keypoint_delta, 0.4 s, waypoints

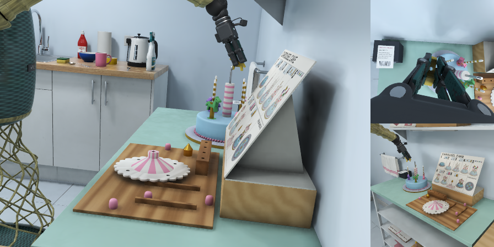R 222 118 1516, 46 87 -18, -36 -1 -93, 16. Base. Camera 1244, 2 25 97, 100 -8 0

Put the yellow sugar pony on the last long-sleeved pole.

R533501495483499450484500485 B500500500
